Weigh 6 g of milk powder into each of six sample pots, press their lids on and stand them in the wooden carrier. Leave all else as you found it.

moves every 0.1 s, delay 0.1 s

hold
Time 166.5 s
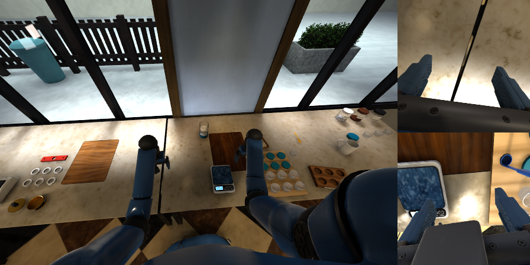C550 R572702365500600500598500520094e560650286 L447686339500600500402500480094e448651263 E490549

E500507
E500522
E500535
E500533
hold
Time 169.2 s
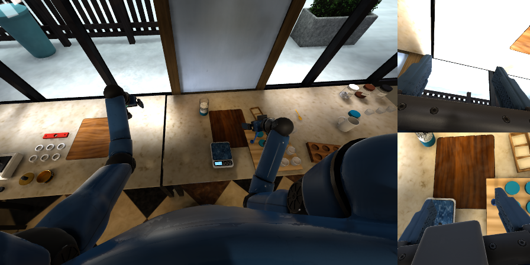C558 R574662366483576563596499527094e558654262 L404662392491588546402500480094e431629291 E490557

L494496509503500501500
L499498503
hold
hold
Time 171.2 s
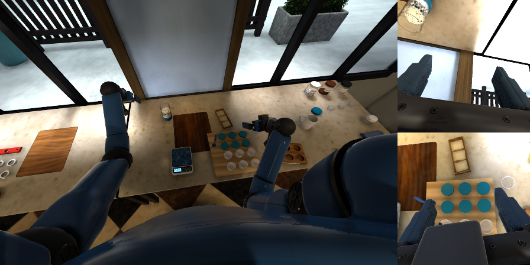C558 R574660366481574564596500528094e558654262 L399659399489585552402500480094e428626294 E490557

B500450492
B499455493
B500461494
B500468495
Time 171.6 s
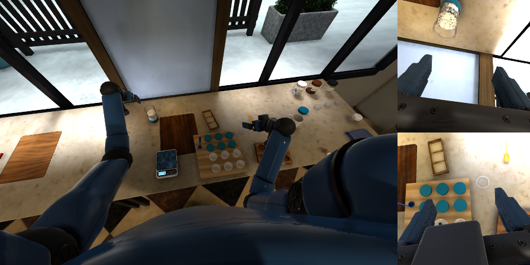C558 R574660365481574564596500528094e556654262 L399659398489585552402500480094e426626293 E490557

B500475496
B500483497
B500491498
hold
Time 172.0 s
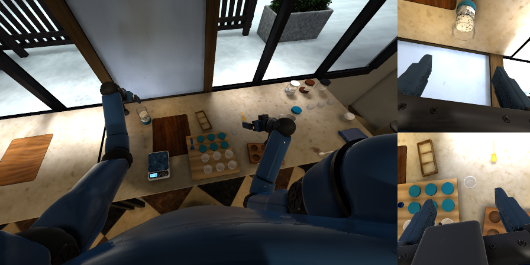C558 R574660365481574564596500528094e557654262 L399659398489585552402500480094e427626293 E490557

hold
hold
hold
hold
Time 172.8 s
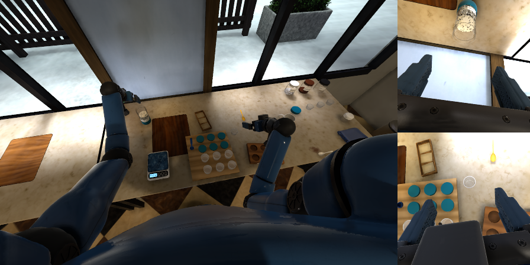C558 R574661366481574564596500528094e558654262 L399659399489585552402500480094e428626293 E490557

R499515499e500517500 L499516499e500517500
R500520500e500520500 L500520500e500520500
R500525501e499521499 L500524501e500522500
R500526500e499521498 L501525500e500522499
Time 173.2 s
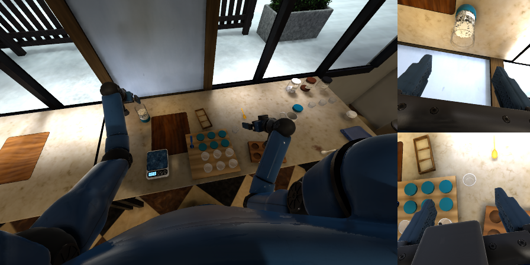C558 R574661366481574564596500528094e559653262 L399660399489585552402500480094e429625294 E490557

R500522500e500521499 L501522499e500521499
R500519500e500520500 L500520500e500520500
R500519499e500520500 L499520500e500520500
R500520499e500520500 L500520500e500520500
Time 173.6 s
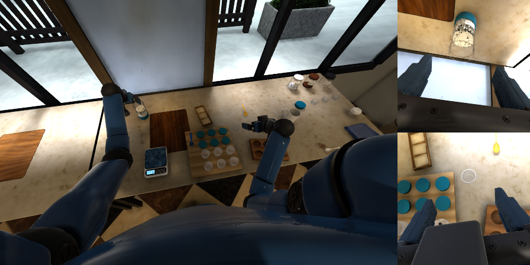C558 R574662366481574564596500528094e558653261 L399661399489585552402500480094e429625293 E490557

R500519500e500520501 L500518500e500520500
R500519500e500520501 L500519500e500520500
R500520500e500520500 L500520500e500520500
R500520500e500520500 L500520499e500520500
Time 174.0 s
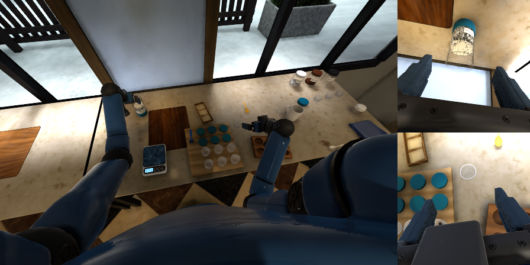C558 R574662366481574564596500528094e558653261 L399661399489585552402500480094e429625293 E490557

R500519500e500520500 L500519499e500520500
R500519500e500520501 L500519500e500520500
R500519500e500520500 L500519500e500520500
R500519500e500520500 L500518500e500520500
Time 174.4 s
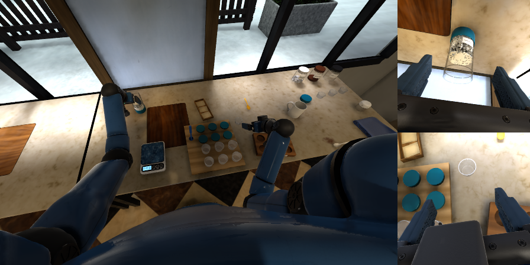C558 R574662366481574564596500528094e558653261 L399661399489585552402500480094e429625293 E490557

R501519499e500520500 L500519500e500520500
R501518499e500520501 L500519500e500520500
R500515500e501520502 L500515500e500519501
R500510500e501516503 L500510500e500516501
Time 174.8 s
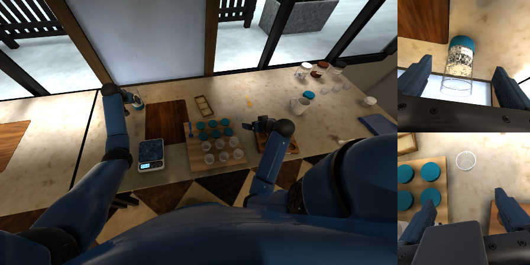C558 R574661365481574564596500528094e558653261 L399660399489585552402500480094e429625293 E490557

R500505500
hold
L500500499
hold
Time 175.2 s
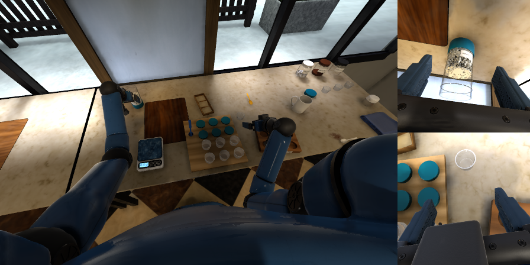C558 R574660366481574564596500528094e559654262 L399659399489585552402500480094e429626294 E490557

hold
L499502505505500501500
L499503510510500502500
L498504513514500502500
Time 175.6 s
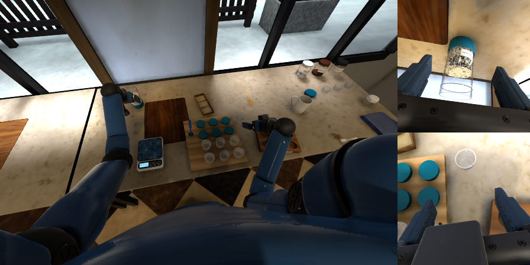C558 R574660366481574564596500528094e559654262 L399660400488582556402500480094e429627293 E490557

L498504516517500503500
L497504516518500504500
L497503516517500504500
L497503516517500503500
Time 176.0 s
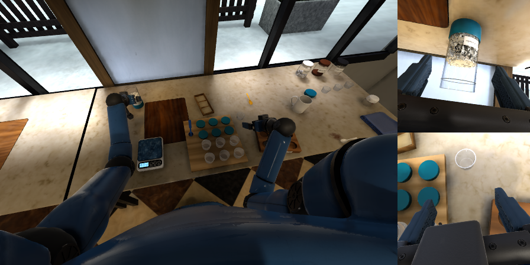C558 R574660366481574564596500528094e559654262 L398661407484565574402500480094e431631288 E490557

L497502517516500502500
L496504520510500502500
L496505525
L496505527
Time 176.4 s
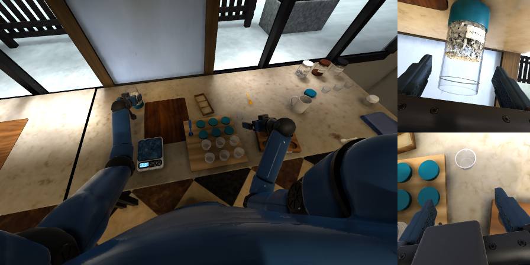C558 R574660366481574564596500528094e559654262 L396663416482550585402500480094e430631288 E490557

L496504526
L496503523
L497502517
L498501508
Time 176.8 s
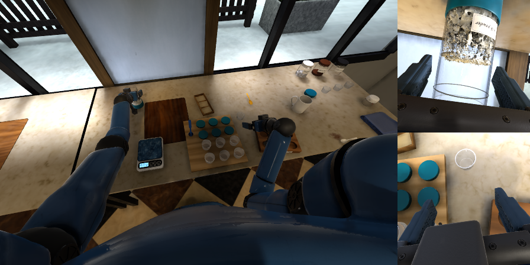C558 R574660366481574564596500528094e559654262 L394665426482550585402500480094e427616301 E490557

hold
hold
L500500499500500500460
L500500499500500500460
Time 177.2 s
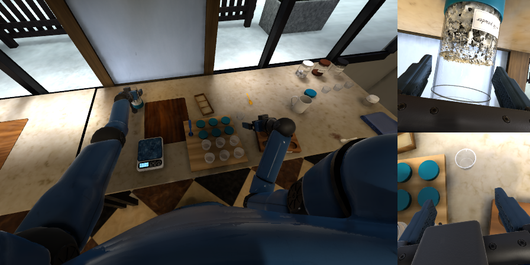C558 R574660366481574564596500528094e559654262 L393665428482550585402500480094e426609306 E490557

L500500500500500500460
L500500500
L500500500500500500460
L500500499500500500490
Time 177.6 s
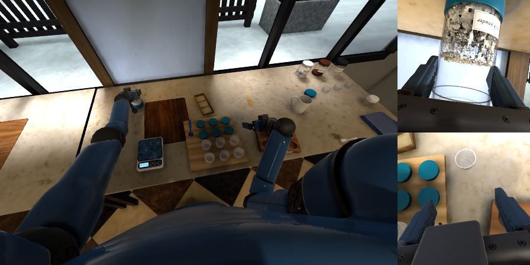C558 R574660366481574564596500528094e559654262 L393665428482550585402500480076e426609306 E490557

L500500499500500500490
L500500500500500499490
hold
hold
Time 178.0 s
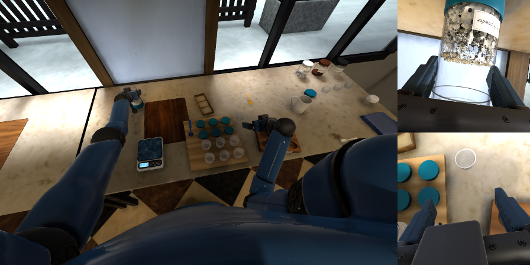C558 R574660366481574564596500528094e559654262 L393665428483550585402500480076e426609306 E490557

hold
hold
L501500500500500500500
hold
hold
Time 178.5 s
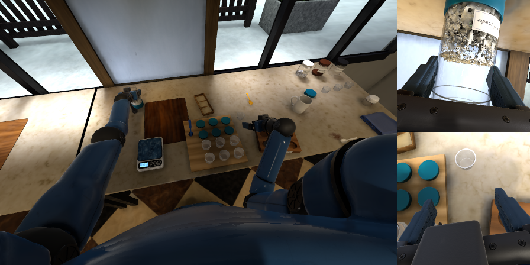C558 R574660366481574564596500528094e559654262 L393665428482550585402500480076e426609306 E490557

L500500499
hold
hold
L501493499
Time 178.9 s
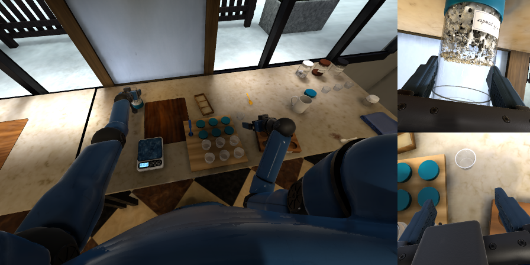C558 R574660366481574564596500528094e559654262 L393665428482550585402499480076e426610305 E490557

L503488496
L508487488
L513492478
L516496472
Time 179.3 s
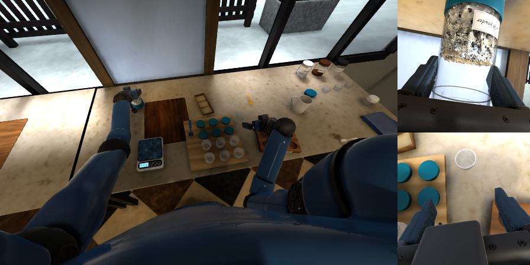C558 R574660365481574564596500528094e559654262 L396662424483551584402500480076e428619299 E490557

L520496465
L525497458
L527498455
L527498454
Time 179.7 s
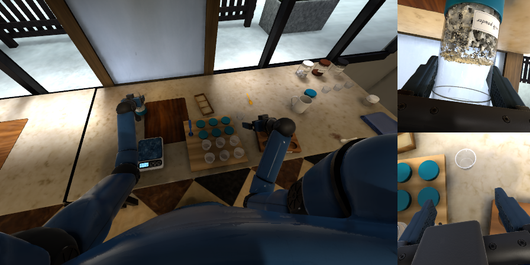C558 R574660366481574564596500528094e559654262 L406661407482550585402500480076e435637283 E490557

L527499454
L528499455
L527499455
L526499457
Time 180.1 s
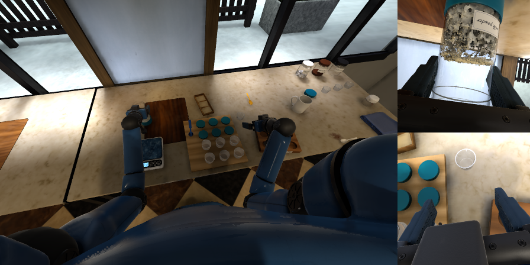C558 R574660366481574564596500528094e559654262 L418661387482550585402500480076e442648263 E490557

L520503468
L512508480
L506510491
L502508498
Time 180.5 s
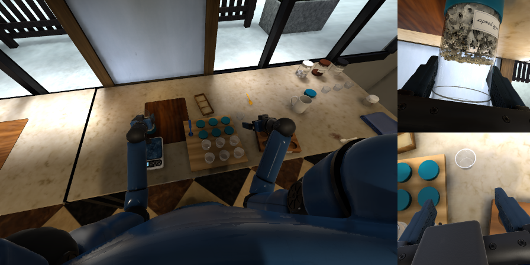C558 R574660366481574564596500528094e559654262 L426664375482550585402500480076e446653249 E490557

hold
L500501500
hold
hold
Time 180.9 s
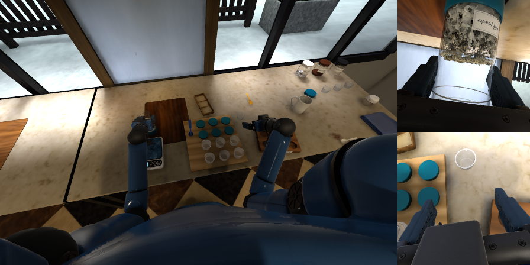C558 R574660366481574564596500528094e559654262 L426665375482550585402500480076e446653247 E490557

hold
hold
L500499500
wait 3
L500500500500500500518
hold
hold
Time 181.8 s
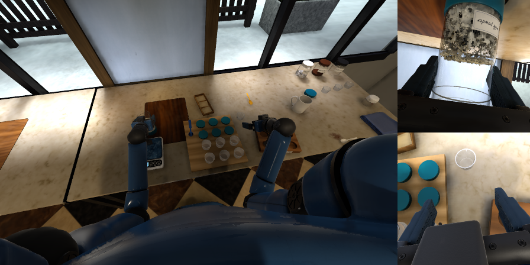C558 R574660366481574564596500528094e559654262 L426665375482550585402500480076e447653247 E490557

hold
hold
hold
L500499499
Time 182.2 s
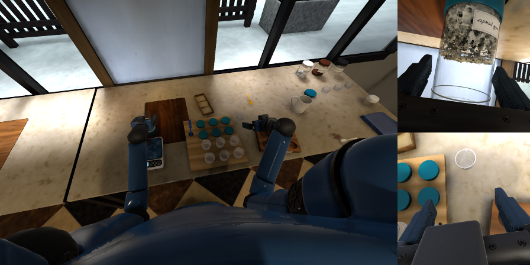C558 R574660366481574564596500528094e559654262 L426665375482550585402500480094e447653247 E490557

L501499493
L502498484
L505495471
L507493459
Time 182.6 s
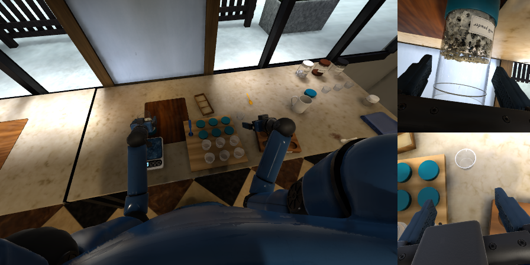C558 R574660366481574564596500528094e559654262 L426665371482550585402500480094e447653244 E490557

L507494459496500499500
L506496467491500498500
L506497473486500497500
L505498475483500497500
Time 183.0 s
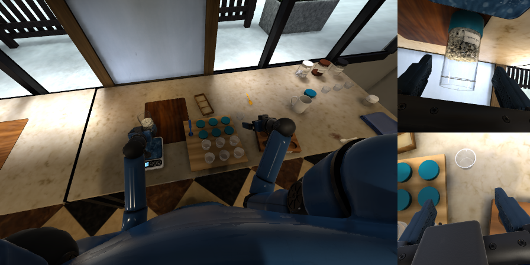C558 R574660366481574564596500528094e559654263 L430662353484558580402500480094e449654232 E490557

L504498477484500497500
L504498481486500497500
L502498488491500498500
hold
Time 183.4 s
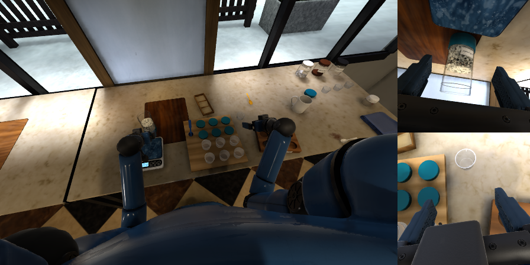C558 R574660366481574564596500528094e559654262 L432661344487574566402500480094e448654235 E490557

L500500500
hold
hold
R500497500 L500497500
R500492500e500492500 L500492500e500492501
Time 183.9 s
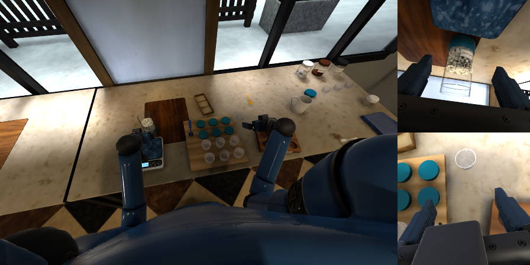C558 R574660366481574564596500528094e559654262 L432661343487575564402500480094e448654236 E490557

R500486500e500485499 L500486500e500485500
R500481499e500481499 L500481500e500481500
R500477499e500480501 L500477499e500480502
R500475500e501479502 L500474500e500479503
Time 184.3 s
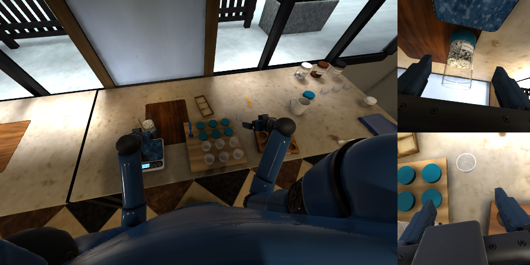C558 R574660366481574564596500528094e559654262 L432661343487575564402500480094e448654236 E490557

R500476500e501479502 L500476500e500479502
R500479500e500480500 L500479500e500480501
R500481500e500480499 L500481500e500480500
R500481500e500480499 L500481500e500480500
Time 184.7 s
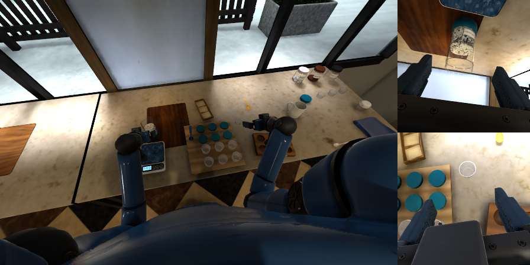C558 R574658366481574564596500528094e559654263 L432659343487575564402500480094e448654237 E490557

R500480500e500480500 L500480500e500480500
R500479500e500480500 L500480499e500480500
R500479500e500480500 L500479500e500480500
R500480500e500480499 L500480500e500480500
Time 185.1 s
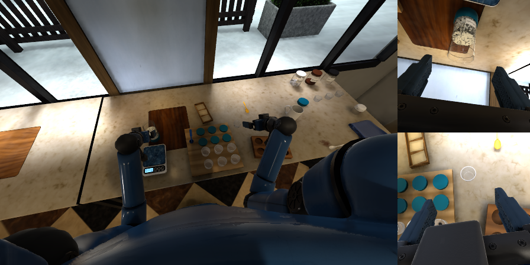C558 R574658366481574564596500528094e559654263 L432659343487575564402500480094e448654237 E490557

R500481500e500480499 L500481500e500480500
R500481499e500480499 L500481499e500480499
R500480499e500480499 L500480500e500480500
R500480500e500480500 L500480500e500480500
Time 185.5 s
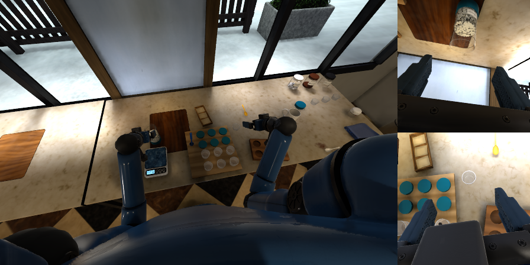C558 R574659366481574564596500528094e559654263 L432659343487575564402500480094e448654236 E490557

R500482500e500480499 L500481500e500480499
R500486500e499480497 L500486500e500480497
R500491500e499486497 L500492500e500486497
hold
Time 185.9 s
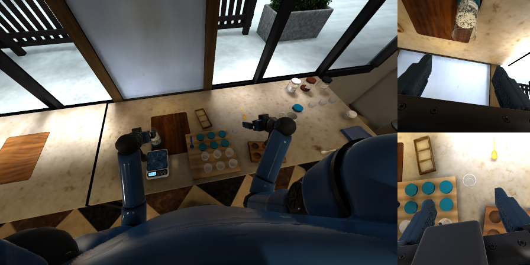C558 R574660366481574564596500528094e559654262 L432660343487575564402500480094e448654236 E490557

hold
hold
hold
hold
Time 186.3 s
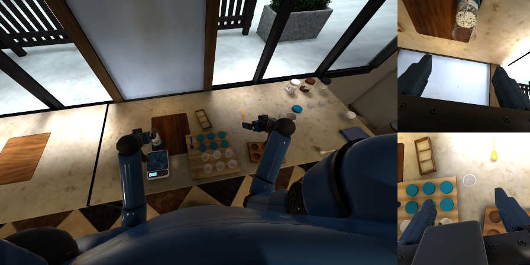C558 R574661366481574564596500528094e559654262 L432661343487575564402500480094e448654236 E490557

L507502502498505501476
L515506504496511502500
R500500500 L523512508493517503500
L530516510490523504500
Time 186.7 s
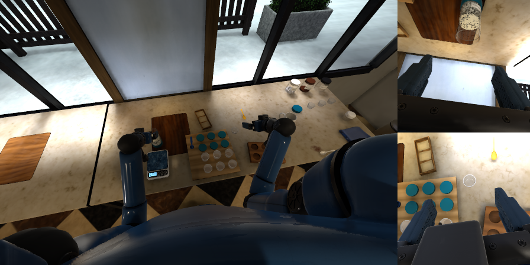C558 R574660366481574564596500528094e559654262 L435663345491577563401498488086e448654237 E490557

L534517511490525505500
L535518511490526505500
L534518510489526505500
L533517510489525504500
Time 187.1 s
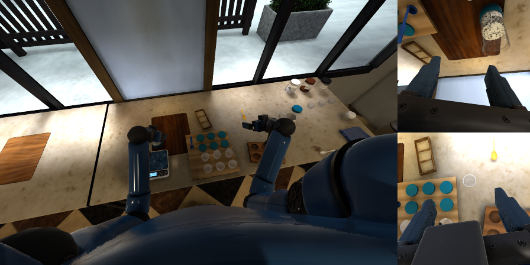C558 R574661366481574564596500528094e559654262 L447669349504585553402493520070e448653247 E490557

L533516510490525504500
L532516510490525504500
L532517509490526504500
L532517509490526505500
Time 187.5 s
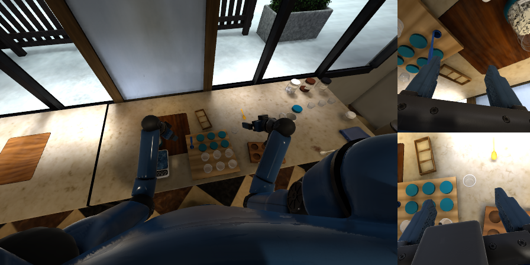C558 R574660366481574564596500528094e559654262 L464678354517593531421494561070e450649260 E490557

L532516509490525505500
L531516509489525505500
L530516509490525504500
L529515509490524504500
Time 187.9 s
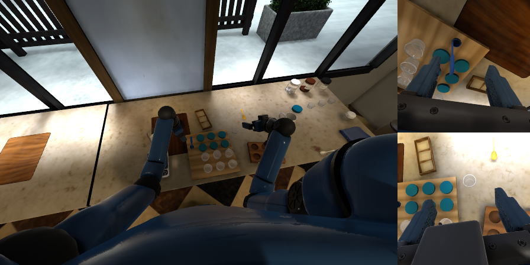C558 R574660366481574564596500528094e559654262 L478686359517598509451501587070e456642276 E490557

L522512507492519503500
L515507504495513502500
L507504501498506501500
hold
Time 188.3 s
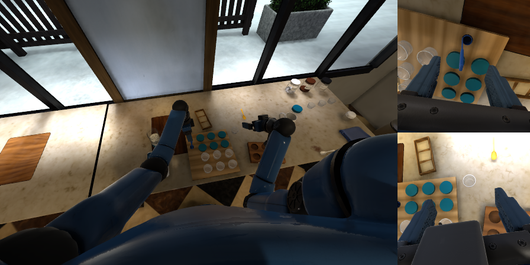C558 R574661365481574564596500528094e558654262 L488691362513599492478511597070e462632289 E490557

hold
L499499500500500500500
L500500500
hold
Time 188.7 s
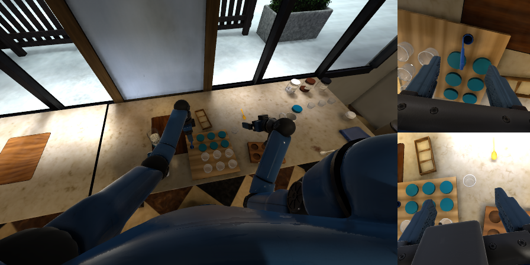C558 R574660366481574564596500528094e559654262 L488692362513599491480511597070e463631290 E490557

hold
hold
L500504499500500500460
L502511498500500500460
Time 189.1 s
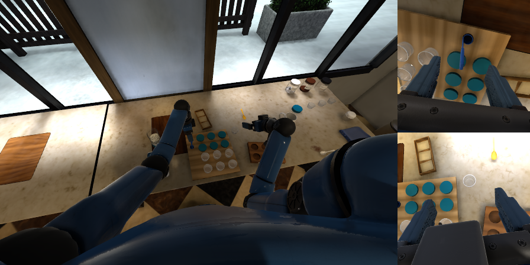C558 R574661366481574564596500528094e558654262 L488692362513599491480511597070e463631289 E490557

L503518498500500500460
L504523497500500500460
L505525497
L505524496
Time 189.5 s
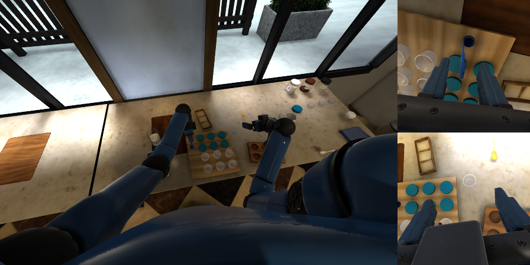C558 R574660366481574564596500528094e559654262 L490699361513599491480512597038e463631290 E490557

L503519497
L502513498501500500500
L501506499
hold
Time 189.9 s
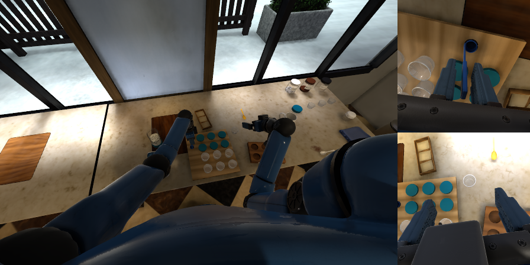C558 R574660366481574564596500528094e559654262 L491708360513599491480512597027e464630290 E490557

hold
L500499500500500500474
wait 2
L500500500
hold
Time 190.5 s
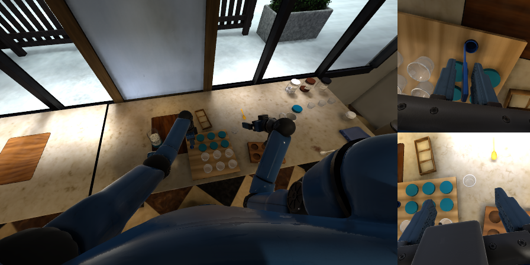C558 R574660366481574564596500528094e559654262 L491709360513599491480511597026e464631290 E490557

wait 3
L500499500500500500540
L500499500500500500540
L500500500500500500540
L500500500500500500540
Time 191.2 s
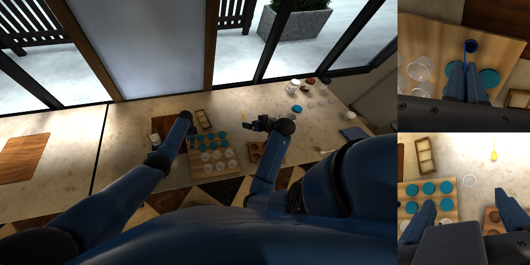C558 R574660366481574564596500528094e559654262 L491709360513599491480511597008e464630290 E490557

L500500500500500500540
L500499500500500500532
hold
hold
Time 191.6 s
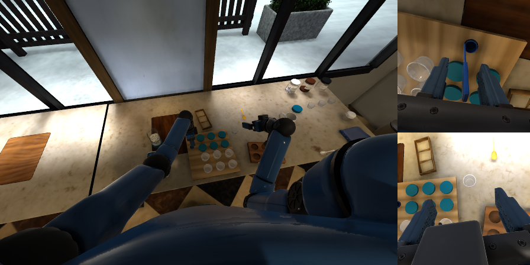C558 R574660366481574564596500528094e559654262 L491708360513599491480511597049e464630290 E490557

L500496500500500500520
L499489501
L497479502
L495467502
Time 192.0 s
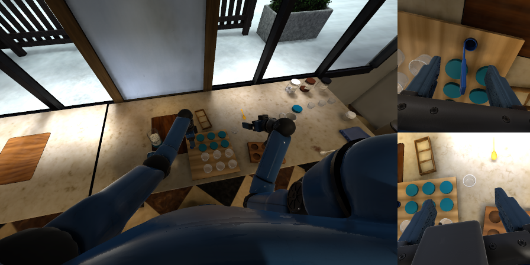C558 R574660366481574564596500528094e559654262 L491705360513599491480511597070e464631290 E490557

L495466502
L497474502
L498485501
L499494501
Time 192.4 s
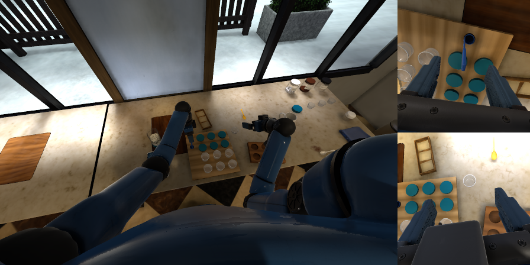C558 R574660366481574564596500528094e559654262 L489692361513599492480511597070e463632289 E490557

hold
hold
hold
L501505499500500500460
